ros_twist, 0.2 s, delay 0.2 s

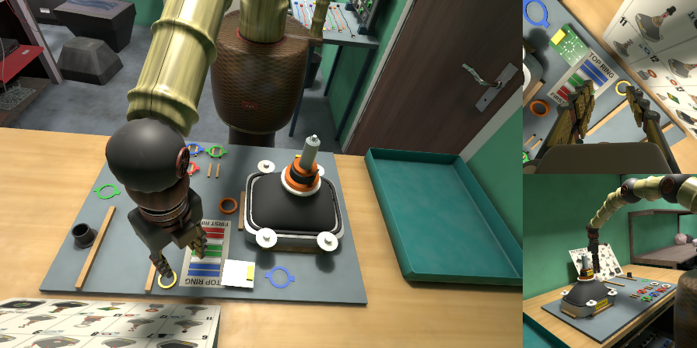R 835 -32 894, -2 0 -100, 82 -57 -2, 52. Base. Camera 1040 96 1400, -66 -1 -75, -13 99 10

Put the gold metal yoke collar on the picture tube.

twist: {linear: {x: 0.006, y: -0.070, z: -0.092}, angular: {x: 0.01, y: 0.01, z: 0.41}}
gripper: {position: 0.052}
cmd_vel: {linear: {x: 0.000, y: 0.000}, angular: {z: 0.00}}
